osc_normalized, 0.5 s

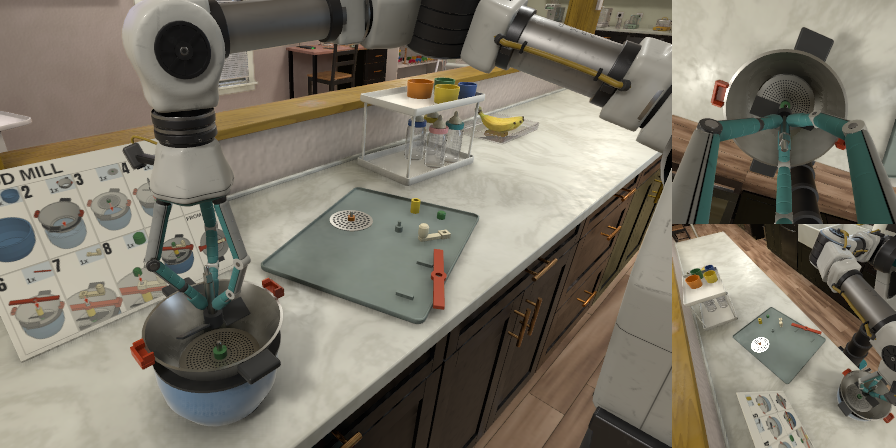R 436 249 162, 1 1 -100, -16 -99 -1, 7, tips 0 -9 199, 8 5 199, -9 5 199. Base. Camera 24 437 504, 63 -61 -48, -69 -72 2

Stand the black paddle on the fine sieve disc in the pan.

[0.000, 0.000, -0.007, 0.000, 0.000, 0.000, 1.00, 0.000, 0.000, 0.000, 0.000, 0.000, 0.000, 0.000, 0.000, 0.000, 0.000, 0.000, 0.000]
